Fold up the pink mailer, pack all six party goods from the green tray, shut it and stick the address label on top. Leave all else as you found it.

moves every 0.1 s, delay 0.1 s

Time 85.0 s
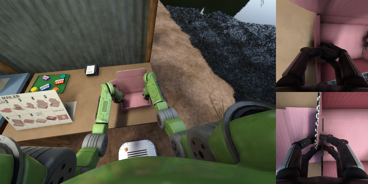C559 R521699356502599489401500483000t518485647i518499640m482507645r482493645e536629287 L463689347519596520597478512000t518500641i518520598m482474650r482500640e447632257

hold
L502499499499499507500
L504499498497498515500
L505501499497498519500i500501498
L505503499497499519500m500514497
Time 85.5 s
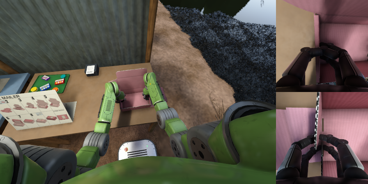C559 R522699356502599489401500483000t518485647i518499640m482507645r482493645e537629287 L463689347506598518599492514000t518499640i518521599m482475650r482499640e449631258

L504504500497500519500i500502497r500492495
L503505500497500518500i500502498
L503506499497500518500i500503499m500514497r500494497
L503507499497500517500t499493496i500503499r500495498
L502508499498500516500
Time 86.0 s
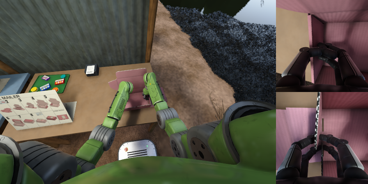C559 R521699356502599489401500483000t518485647i518499640m482507645r482493645e536629287 L464691347473595513596525514000t518495638i518519598m482474651r482497637e455629265

L501508499498500513500
L500505498m500514497
L499501498500500500500
hold
Lr500496499
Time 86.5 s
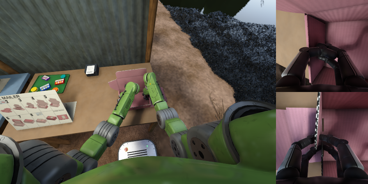C559 R521699356502599489401500483000t518485647i518499640m482507645r482493645e536629287 L464692347460591512591538514000t517493637i518518598m482474651r482497637e460627269

L499502498500501499500m500513498
hold
hold
L499502499t501496496m500502498r500494495
Lm500515497r500492494
Lt501496496r500490493
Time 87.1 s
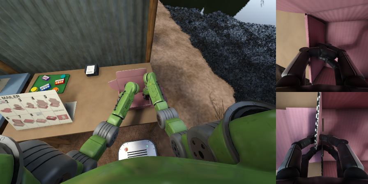C559 R521699356502599489401500483000t518485647i518499640m482507645r482493645e536629287 L464692347461591512592538513000t517493636i518518598m482473651r482497637e459627269

Lt501495495m500515497r500489492
hold
hold
Lr500489492
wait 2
Lt500515508m500501500r500513507
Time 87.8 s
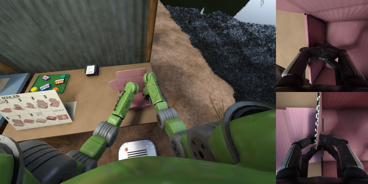C559 R521699356502599489401500483000t518485647i518499640m482507645r482493645e536629287 L464692347461591512592538513000t519491632i518519598m482474651r482496636e459627268

Lt500514506m500501500
Lt500514505m500501500
Lt500512503m500501500r500514506
Lt500508502r500514505
Lr500514504
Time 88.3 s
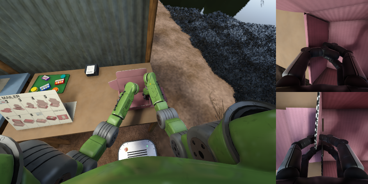C559 R521699356502599489401500483000t518484647i518499639m482507645r482493645e536629287 L464693347461591512592538513000t519510640i518522597m482473651r482513645e459627268

Lr500511501
hold
hold
Lt500500499r500495498
Lt499500498
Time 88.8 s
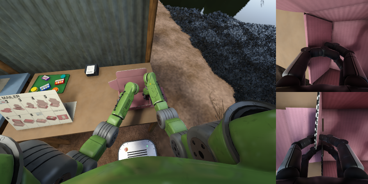C559 R521699356502599489401500483000t518484647i518499639m482507645r482493645e536629287 L464693347461591512592537513000t519513640i518522597m482473651r482526647e459628268

Lt499502498
Lt500499498r500492498
Lt500499500r500490498
L499500499r500489498
Lt500500501
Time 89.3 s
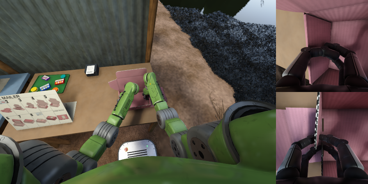C559 R521699356502599489401500483000t518484647i518499639m482507645r482493645e536629287 L464693347461591512592537513000t518512638i518522597m482473651r482518645e459628268

Lt500500501r500504501
Lr500510501
Lr500511501
Lr500511501
Lr500506501
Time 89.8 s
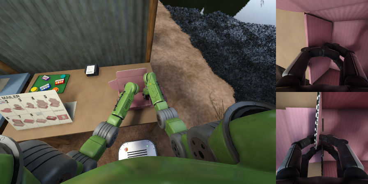C559 R521699356502599489401500483000t518484647i518499639m482507645r482493645e536629287 L464693347461591512592537513000t518512639i518522597m482474651r482525646e459628268

L499498499t500500499r500498500
L497495498t500499497r500493499
L495492497500499500500t501500498r500493499
L495491497t501499497r500493499
L495493497t500500501r500489498
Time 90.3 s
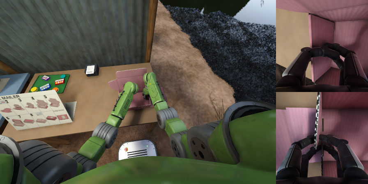C559 R521699356502599489401500483000t518484647i518499639m482507645r482493645e536629287 L463690346461591512592537514000t519512637i518522597m482474651r482525646e458627267

Lr500489498
L499498499t499500502r500489497
Lt500501502r500490498
Lr500493498
Lt500491501m500512497r500498501
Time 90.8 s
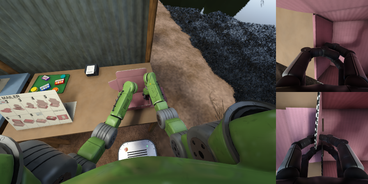C559 R521699356502599489401500483000t518484647i518499639m482507645r482493645e536629287 L462689346461591511592537514000t518513639i518522597m482474651r482517645e458627267

Lm500515496r500495501
Lt500493500m500515496r500494501
Lt500493497m500514495r500494501
Lt500491495m500514495r500494501
Lr500493500
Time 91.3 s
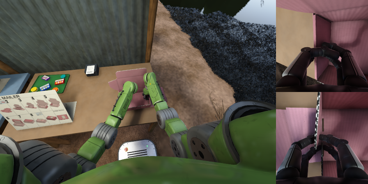C559 R521699356502599489401500483000t518484647i518499639m482507645r482493645e536629287 L462689346461591512592537514000t518506641i518522597m482484649r482514648e458627267

Lt500492495r500491498
Lr500491496
Lr500493496
hold
hold
L500502498507502501500
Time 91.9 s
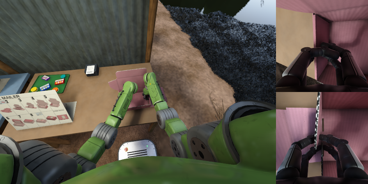C559 R521699356502599489401500483000t518484647i518499639m482507645r482493645e536629287 L462689346461591511592537513000t518504639i518522597m482484649r482511647e458627267

L501505496513504502500
L501507495514506502500
L501509495513505502500
L501509496510504502500t500505503r500504502
L501507496507503501500t500508503r500507503
